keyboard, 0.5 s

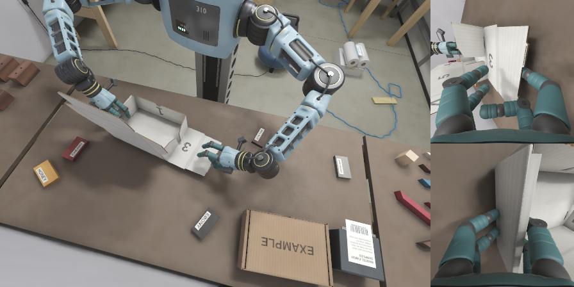R -331 660 433, 41 89 -18, 81 -45 -37, 6, tips 19 -10 130, 19 12 132, -19 11 132, -19 -11 130. L 7 640 272, -75 56 35, 51 83 -23, 44, tips 19 30 131, 19 -30 131, -19 -30 131, -19 -21 85. Base. Camera 1489, 5 89 45, 100 -6 0

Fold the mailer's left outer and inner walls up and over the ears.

R> d4 f6 s3 i18 j41 x6 thumb 0 -2 1 index 0 -2 -2 L> a14 r35 w7 i3 j6 x1
